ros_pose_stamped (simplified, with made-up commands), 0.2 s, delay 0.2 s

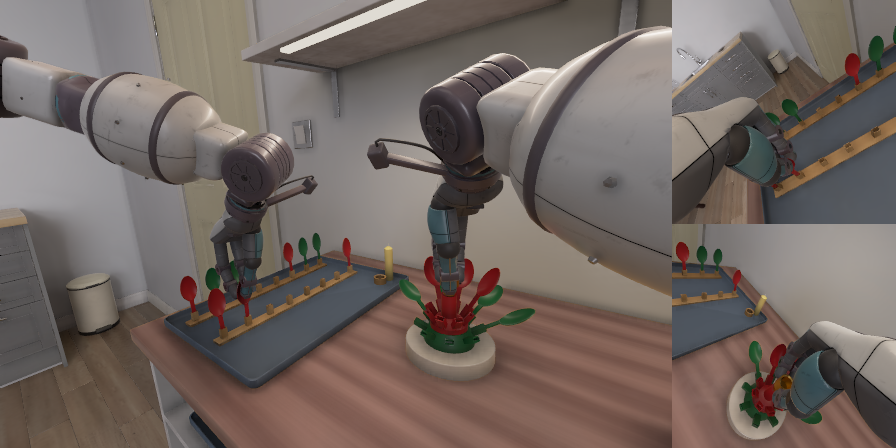R 784 51 128, 0 0 -100, 91 42 0, 17, tips 22 39 153, 34 76 154, 9 76 154. L 629 380 84, -3 0 -100, 4 -100 0, 0, tips 22 -50 152, 34 -62 155, 9 -64 154. Base. Camera 348 -147 323, 70 68 -23, 68 -73 -7
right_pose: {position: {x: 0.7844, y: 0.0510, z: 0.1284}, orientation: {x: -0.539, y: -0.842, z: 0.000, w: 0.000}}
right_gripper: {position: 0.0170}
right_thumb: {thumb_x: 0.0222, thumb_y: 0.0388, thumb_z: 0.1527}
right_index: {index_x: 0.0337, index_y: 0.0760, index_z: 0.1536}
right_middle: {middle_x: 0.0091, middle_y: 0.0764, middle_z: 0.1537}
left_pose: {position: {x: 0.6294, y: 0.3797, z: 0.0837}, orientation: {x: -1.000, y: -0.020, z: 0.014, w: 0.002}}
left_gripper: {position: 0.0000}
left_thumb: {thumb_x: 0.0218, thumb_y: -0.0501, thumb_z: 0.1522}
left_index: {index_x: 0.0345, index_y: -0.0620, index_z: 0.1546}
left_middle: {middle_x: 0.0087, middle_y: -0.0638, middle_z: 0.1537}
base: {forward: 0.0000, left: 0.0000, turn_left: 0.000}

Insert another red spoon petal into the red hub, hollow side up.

right_pose: {position: {x: 0.7842, y: 0.0509, z: 0.1297}, orientation: {x: -0.539, y: -0.842, z: 0.000, w: 0.000}}
right_gripper: {position: 0.0020}
right_thumb: {thumb_x: 0.0252, thumb_y: 0.0608, thumb_z: 0.1457}
right_index: {index_x: 0.0316, index_y: 0.0640, index_z: 0.1495}
right_middle: {middle_x: 0.0083, middle_y: 0.0674, middle_z: 0.1497}
left_pose: {position: {x: 0.6310, y: 0.3755, z: 0.1235}, orientation: {x: -1.000, y: -0.025, z: 0.014, w: -0.008}}
left_thumb: {thumb_x: 0.0246, thumb_y: -0.0720, thumb_z: 0.1431}
left_index: {index_x: 0.0306, index_y: -0.0505, index_z: 0.1499}
left_middle: {middle_x: 0.0074, middle_y: -0.0528, middle_z: 0.1478}
